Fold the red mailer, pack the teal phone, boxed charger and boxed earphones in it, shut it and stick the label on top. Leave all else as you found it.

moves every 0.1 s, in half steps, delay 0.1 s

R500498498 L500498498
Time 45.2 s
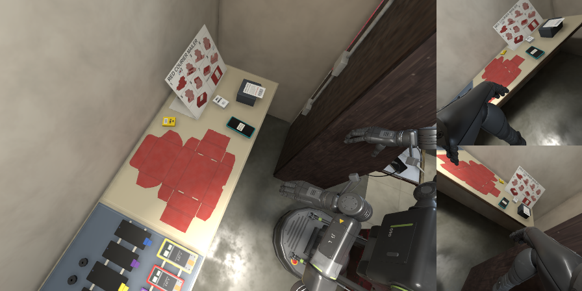C567 R652695331500600500417500556096t515488623i521606624m504606625r487607622l472604602e751639324 L579698283500600500583500444096t515512623i521394624m504394625r487393622l472396602e565672201

B502503501
B507511505
B514522510
B522534516
L485504493 B528543520
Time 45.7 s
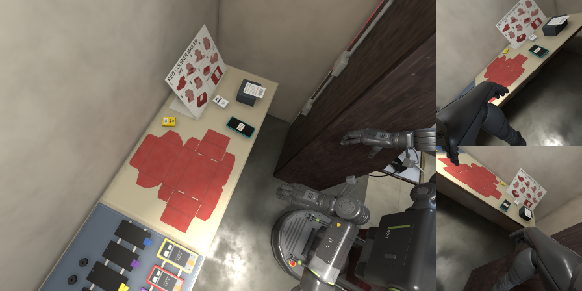C567 R642695327499600500416500554096t515488623i521606624m504606625r487607622l472604602e739639322 L570697277500600500584500446096t515512623i521394624m504394625r487393622l472396602e557673193

B532550523
B534554524
B535556525
B533555525
B531551524
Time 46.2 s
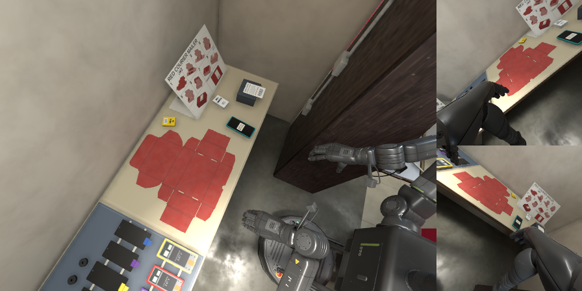C567 R602695308500600500411500546096t515488623i521606624m504606625r487607622l472604602e702639313 L534698252500600500589500454096t515512623i521394624m504394625r487393622l472396602e531672169

B528545521
B524537517
B518528513
B510516507
hold
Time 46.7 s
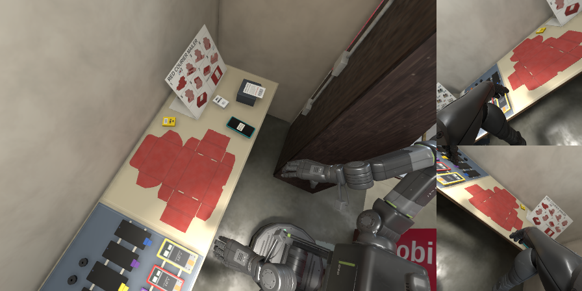C567 R578695294501600500409501541096t515488623i521606624m504606625r487607622l472604602e678640305 L513698234501600500591499459096t515512623i521394624m504394625r487393622l472396602e515672152

hold
hold
hold
hold
hold
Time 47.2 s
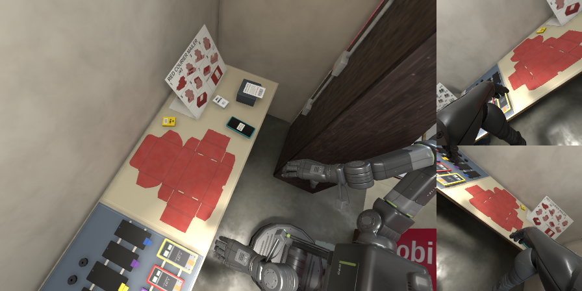C567 R580695296500600500409500541096t515488623i521606624m504606625r487607622l472604602e678639305 L515698236500600500591500458096t515512623i521394624m504394625r487393622l472396602e516672152

hold
hold
hold
R500498498
hold
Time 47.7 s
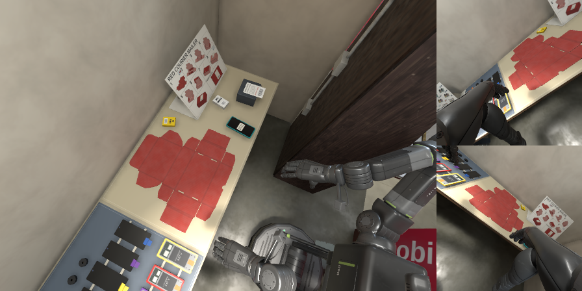C567 R579695295500600500409500541096t515488623i521606624m504606625r487607622l472604602e678639305 L515698236500600500591500459096t515512623i521394624m504394625r487393622l472396602e515672152

hold
R499498496496502501500
R496498491489504504500
R491498484478510508500
R485496474468514514500e504516511
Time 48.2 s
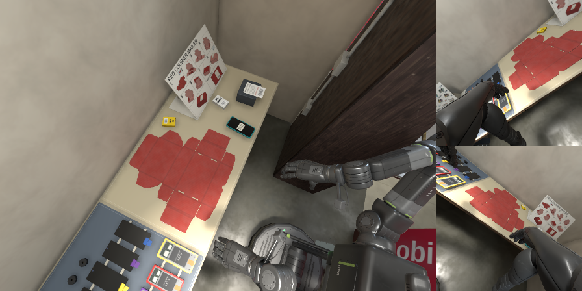C567 R578695294498600493410501544096t515488623i521606624m504606625r487607622l472604602e678641306 L515698235500600500591500459096t515512623i521394624m504394625r487393622l472396602e515672152

R480494467456518517500e505522515
R475488462445522519500e506528520
R470482459432528521500e505536526
R466474458422532520500e504542527
R462464459412536520500
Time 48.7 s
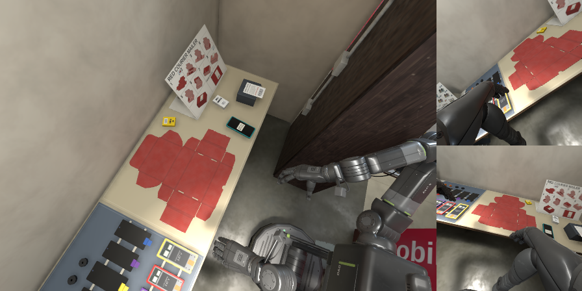C567 R572692285480587456418510557096t515488623i521606624m504606625r487607622l472604602e679646310 L515698235500600500591500459096t515512623i521394624m504394625r487393622l472396602e516672152

R460452465400538518500
R459440473390540516500
R458430487379542511500
R456424503370542507500
R457424522362540504500
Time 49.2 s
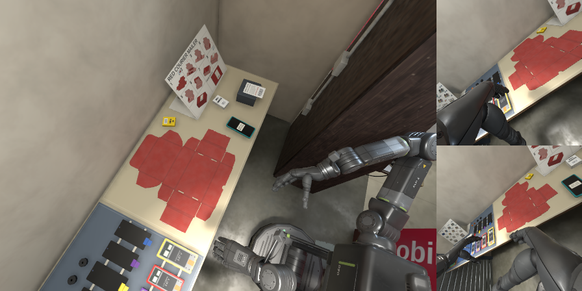C567 R560675278446511417436559549096t515488623i521606624m504606625r487607622l472604602e679662319 L515698236500600500591500459096t515512623i521394624m504394625r487393622l472396602e516672152

R457430540355538498500
R459440561346534494500
R460458575343528490500
R459480587339522487500
R458504593338518482500
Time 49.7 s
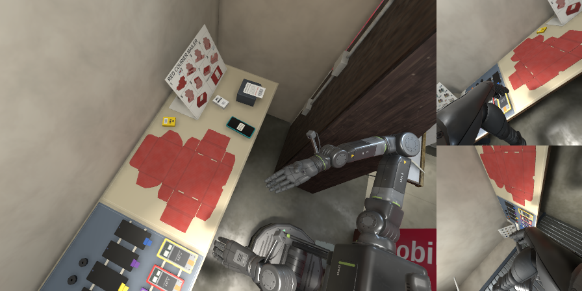C567 R549659295426437475445577468096t515488623i521606624m504606625r487607622l472604602e674681326 L515698235500600500591500459096t515512623i521394624m504394625r487393622l472396602e516672152

R456530591336514482500
R454548591330512483500e456588515
R451558596327516486500
R451558596332522491500
R453568588345526490500
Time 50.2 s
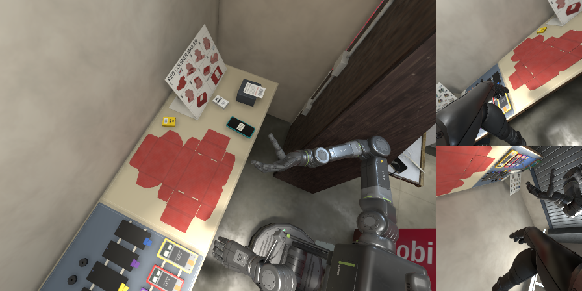C567 R538672322423476559441491420096t515488623i521606624m504606625r487607622l472604602e663701330 L515698236500600500591500459096t515512623i521394624m504394625r487393622l472396602e516672152

R455578568356526486500e431554506
R460586547367524482500e432536504
R463588521375524480500e432526502
R466588495385522476500e431520500
R471582471396518472500e431512500
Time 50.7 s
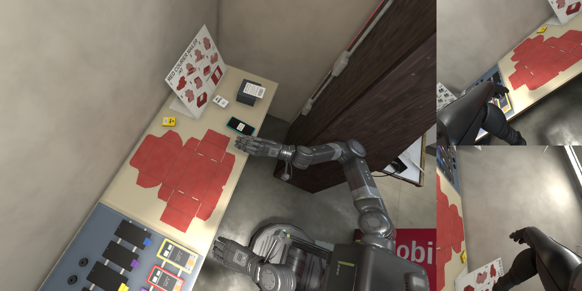C567 R529693333437551559425440472096t515488623i521606624m504606625r487607622l472604602e650710331 L514698236500600500591500459096t515512623i521394624m504394625r487393622l472396602e515673152

R477574454406516470500e435508499
R483562445419514469500e439504497
R490548443431512469500e444500496
R495540444443510470500e452496496
R500528449452510474500e458496495
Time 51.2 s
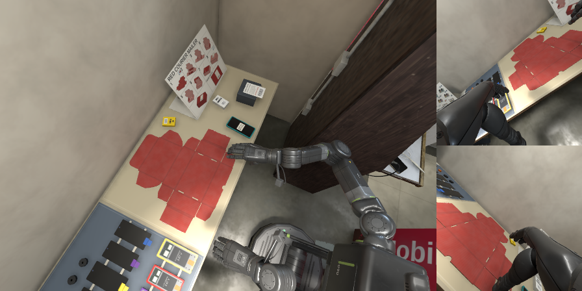C567 R525712320461591512411459521096t515488623i521606624m504606625r487607622l472604602e635712330 L514698236500600500591500459096t515512623i521394624m504394625r487393622l472396602e516672152

R503518458462510476500e466492497
R505514464472508480500e472494498
R503506474481506486500e480494498
R503502484488502491500e490496500
R502498492
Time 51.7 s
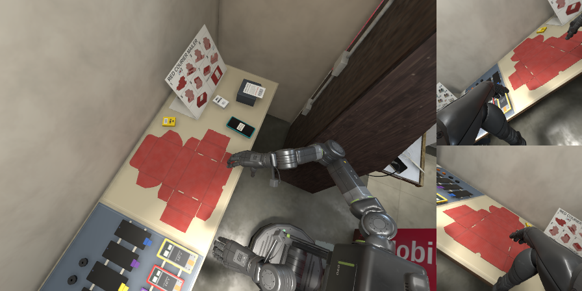C567 R526716311477597488408483535096t515488623i521606624m504606625r487607622l472604602e627710330 L514698236500600500591500459096t515512623i521394624m504394625r487393622l472396602e516672152

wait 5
R501496496
hold
hold
R503496496
hold
hold
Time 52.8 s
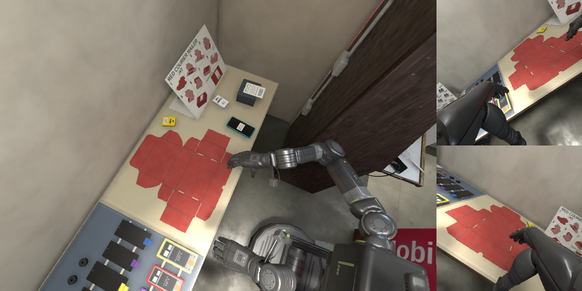C567 R526716310478597487408483535096t515488623i521606624m504606625r487607622l472604602e626710330 L514698236500600500591500459096t515512623i521394624m504394625r487393622l472396602e515672152

R500496498
R501488496e497498495 L503490496e499504504
R501474496e496492491 L503476496e500502508
R503456496502500502500e496478489 L503458496e504492511
R503446496e494470489 L503446496e508484512
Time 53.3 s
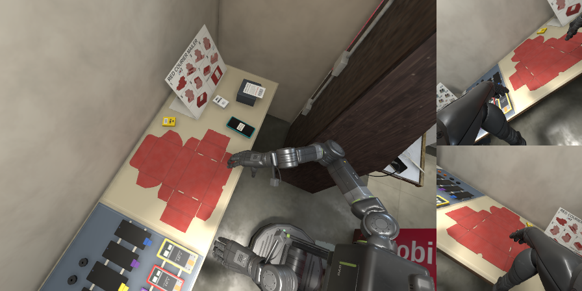C567 R526712310477597488408483535096t515488623i521606624m504606625r487607622l472604602e626708329 L515694235500600500591500459096t515512623i521394624m504394625r487393622l472396602e516672153

R503438496e490462488 L503438496e507478514
R501444496e490462488 L501444496e508476510
R500454498e496462489 L500454498e507474506
R500458498e498462489 L500460498e507474504
R501454496e498460489 L500456498e507472506
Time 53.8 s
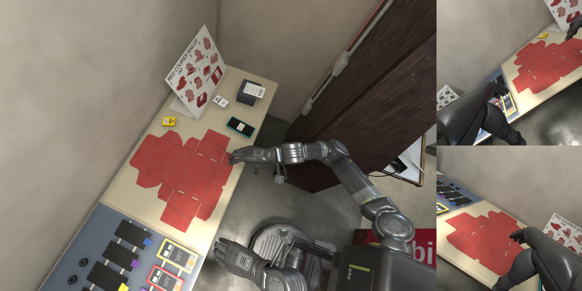C567 R527700310477597488408482535096t515488623i521606624m504606625r487607622l472604602e625699326 L515681235500600500591500459096t515512623i521394624m504394625r487393622l472396602e518666156

R501450496e496458491 L500450498e507470506
R500452498e496460491 L501452496e507472508
R500458498e496462491 L500458498e507474508
R500458498500500498500e496464491 L500458498e506476509
R500458498e496464491 L498460498e506480509
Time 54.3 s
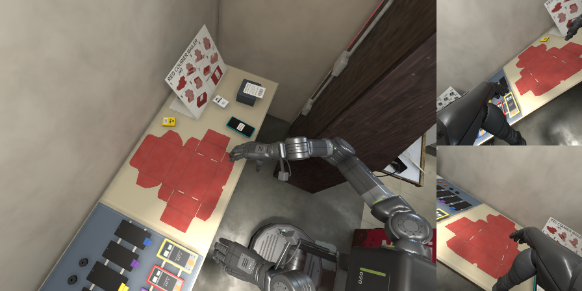C567 R526689310477597488408483535096t515488623i521606624m504606625r487607622l472604602e624690324 L515671236500600500591500459096t515512623i521394624m504394625r487393622l472396602e519659157

R500466498e498468489 L501466496e504486509
R501480496e500484492 L501480496e504500511
Re499498494 Le502508509
hold
R500494498
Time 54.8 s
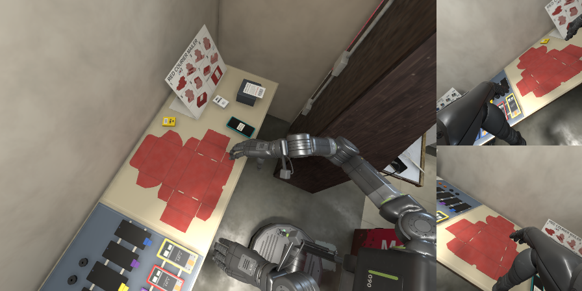C567 R526685310478597488408483535096t515488623i521606624m504606625r487607622l472604602e624686322 L515667236500600500591500458096t515512623i521394624m504394625r487393622l472396602e520659159

hold
hold
B501499500
B508494500
B519486501
B531477501
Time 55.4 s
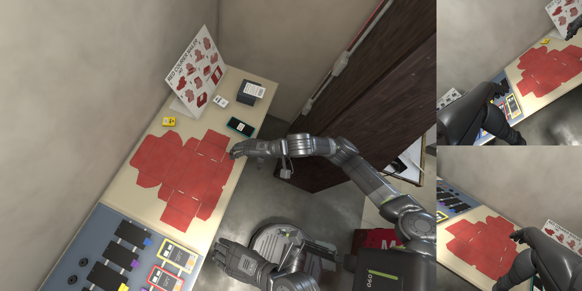C567 R526684311477597489408483535096t515488623i521606624m504606625r487607622l472604602e622686326 L514666236500600500591500459096t515512623i521394624m504394625r487393622l472396602e518659163

R494504511498500500500 B541469501
R493506513 B547464501
B550462502
B548464502
B543468501
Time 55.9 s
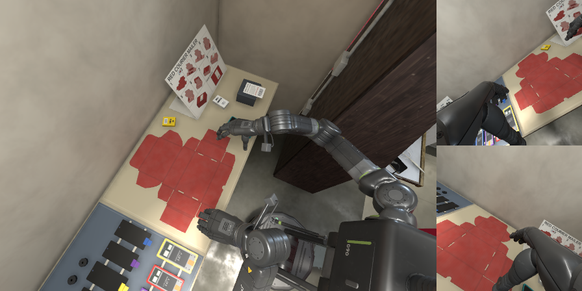C567 R512685334478597487408483534096t515488623i521606624m504606625r487607622l472604602e610686346 L501667260500600500591500459096t515512623i521394624m504394625r487393622l472396602e507659183

B536473501
B526480501
B515489501
hold
hold
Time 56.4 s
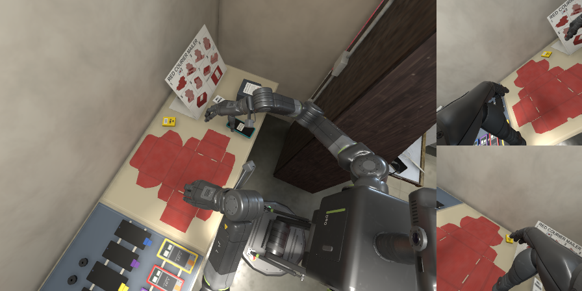C567 R501685353478597487407483534096t515488623i521606624m504606625r487607622l472604602e599686365 L490667278500600500591500459096t515512623i521394624m504394625r487393622l472396602e497659200

hold
hold
hold
hold
hold
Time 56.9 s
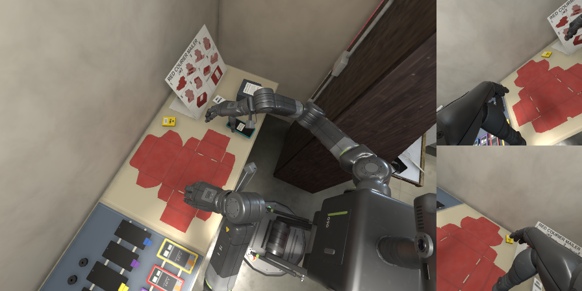C567 R502685352478597488407483534096t515488623i521606624m504606625r487607622l472604602e599686364 L491667277500600500591500459096t515512623i521394624m504394625r487393622l472396602e497659201

hold
hold
hold
hold
R492526509498500498500t500501500i500499500r500497500l500498501 L484522497502500498500t500498501i500501500m500501500r500503500l500502501e497498475
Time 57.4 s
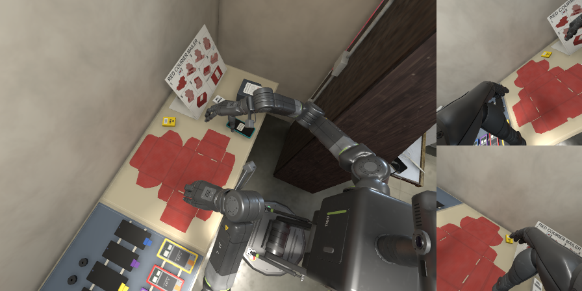C567 R502685352478597488407483534096t515488623i521606624m504606625r487607622l472604602e599686365 L491666277500600500591500459096t515512623i521394624m504394625r487393622l472396602e497659201

R484556519497502493500t500509502i500496501m500497500r500495500l500496502 L467548493503500496500t500489503i500505502m500503501e495498454
R475592530494504489500t500502501i500499501m500498500r500498500l500499500 L446576485505500495500t500497501i500502501m500502500r500502500e496504434
R469610539495504487500t500505501i500495501m500495500r500495500l500499501 L432594482507500495500t500489502i500507502m500506500r500503500l500502501e498526430
R466626544493504484500t500502500i500495500m500495500 L421610479509500494500t500501499i500502500m500501499r500502500l500499500
R463634548493504484500t500505500i500497500m500495500r500495500l500497502 L416622480510502492500t500499500i500499500r500503500l500502501
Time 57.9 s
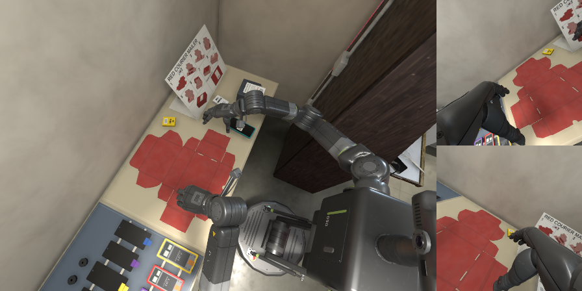C567 R497703358485598484407491536092t515494624i521600626m504602625r488601622l472602603e598692362 L480682275503600503591498459087t515503626i521402627m504399625r488397622l472398604e497663188

R463634548493504484500t500504500i500500499m500495500r500496500 L410630479510502492500t500490501i500502500m500503500r500501500l500501501
R466624544495504487500i500497500m500495500l500497502 L406634478509500494500t500500499i500498498r500504500
R474604537496504489500t500509501i500494501m500497500r500498500l500497502 L406634478509500494500m500505500
R480580528496504491500t500501500i500499500m500498500l500499501 L410630479509500494500t500504499m500504500r500505500l500502501e514554491
R488546516t500505500i500499500m500498500l501498501 L416620482509500494500i500495498m500503500l500503502e512544502
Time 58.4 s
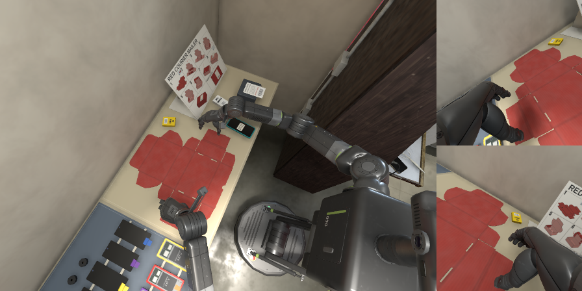C567 R490731368496598479408504539081t515500625i521595626m504596625r488596622l472598606e591696356 L461710271510599510591495458082t515501625i521406627m504402625r488401622l472399604e499676181

R495516505500502498500t500496499m500499500 L426606484509500494500i500495498
L439588487t500499500l501503501
R502494498 L453566490505500497500t500492501m500502500
L475538495t500500499i500493498m500501500
L490516498502500500500t500501499i500496498
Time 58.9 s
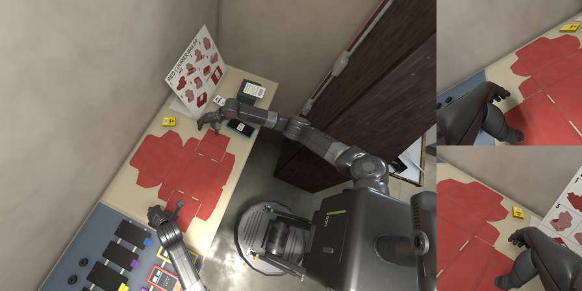C567 R488737370498598478409507540080t515499624i521594626m504594625r488596622l473596607e588697354 L443736268515598515590492458078t515498625i521405627m504405625r488404622l473407608e502686184

Lt500504499l499497499
hold
Li501496498
hold
L502496498t500495501i500493498m500501500
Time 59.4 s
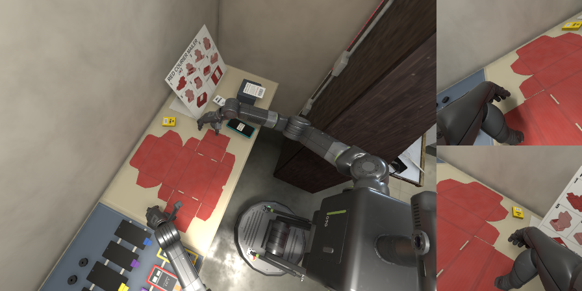C567 R488737370498598478409507540081t515499624i521594626m504594625r488596622l473596607e588697354 L442737268515598516590493458081t515501624i521405627m504406625r488404622l472404607e502686184

L504494499t500483501i500499500m500504500
Lt500501500i500497498m500499500
Lm500498500
Li500497498
hold
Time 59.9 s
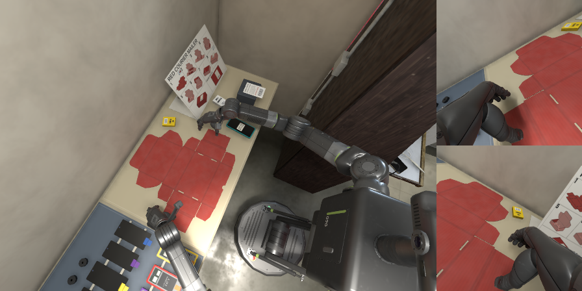C567 R488737370498598478409507540081t515499624i521594626m504594625r488596622l473596607e588697354 L442737268515598516590493458080t515500624i521405627m504405625r488404622l472404607e502686184

Lt500501500
Le503508505
Lt500491501m500502500e510526510
Lt501481501i500501500m500505500e517540516
Lt501474499i500505501m500507500e520548521
Lt501483499m500505500e521546525
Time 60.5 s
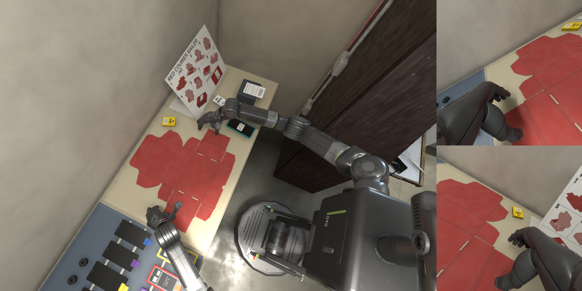C567 R488737370498598478409507540081t515499624i521594626m504594625r488596622l473596607e588697354 L442737268515598516590493458066t515489625i520408628m504408625r488404622l472404607e504692186

L502498500t499517499i501493497m500495500e522546529
Le524542532
Lm500495500e525542536
L502498498i500500499e527538538
Li500502500e526536540
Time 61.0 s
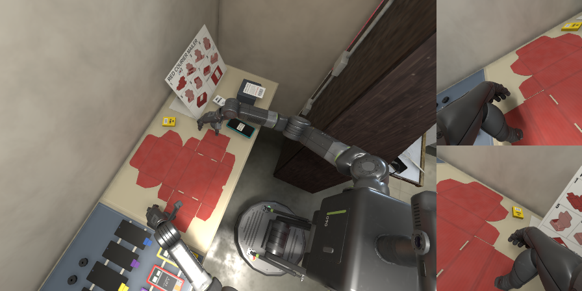C567 R488737370498598478409507540081t515499624i521594626m504594625r488596622l473596607e588697354 L442736268515598516590493458080t515499625i521403625m504405625r488404622l472404607e509701191

Le526532542
R502498498
hold
L501498496500500500500
hold
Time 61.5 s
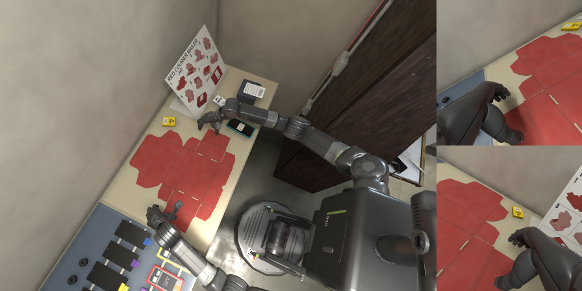C567 R489737371498598478409507540081t515499624i521594626m504594625r488596622l473596607e588697354 L442737268515598516590493458081t515501624i521405625m504405625r488404622l472404607e514707198

hold
hold
hold
Re489514483
R500496498e485526472
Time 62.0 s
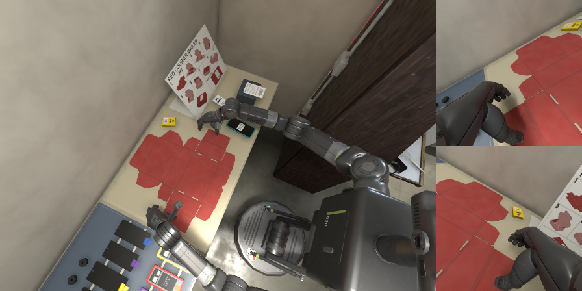C567 R489737371498598478409507540081t515499624i521594626m504594625r488596622l473596607e588697354 L442737268515598516590493458081t515501624i521405625m504405625r488404622l472404607e514707198

Re481532465 L502498498
R500498498e480530467
Re479526465
Re480522467
hold
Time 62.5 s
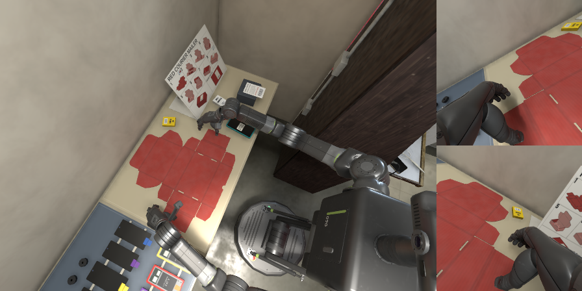C567 R488737370498598478409507540081t515499624i521594626m504594625r488596622l473596607e584704346 L442737268515598516590493458081t515501624i521405625m504405625r488404622l472404607e514707198

hold
hold
R504522499 L502522498
R507546497 L504546499
R509558496 L507558497
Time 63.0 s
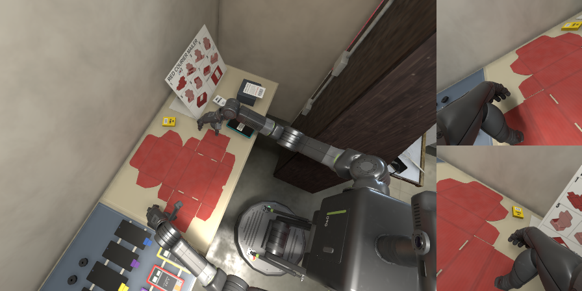C567 R489739371498598478409507540081t515499624i521594626m504594625r488596622l473596607e583705345 L442739268515598516590493458081t515501624i521405625m504405625r488404622l472404607e514707198

R507546495 L507548497
R507534495 L507534495
R507522495 L507522497
hold
R502504498m500501500
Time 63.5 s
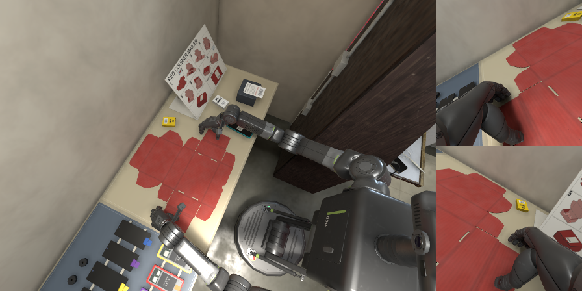C567 R490749370497598478409506540081t515499624i521594626m504595625r488596622l473596607e586709343 L444748268515598516590493458081t515501624i521405625m504405625r488404622l472404607e517711198

hold
hold
hold
R520502490m499501501 L516502491
R537500479 L534500483
R558500469 L551500472
